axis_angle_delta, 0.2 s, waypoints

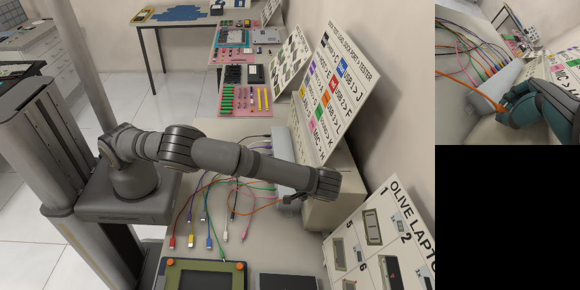R 561 -14 137, 9 3 -100, -6 100 3, 11, tips 13 27 104, 20 50 105, 5 50 105. Base. Camera 386 -504 776, -10 74 -67, 100 8 -5

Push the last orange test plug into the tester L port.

position: 0.5 0.0 -0.1; rotation: -0.12 -0.21 -0.97 2.4; gripper: 0.0; thumb: 0.1 1.8 -0.6; index: -0.2 -0.9 -0.3; middle: 0.0 -1.0 -0.5
base: 0.0 0.0 0.0
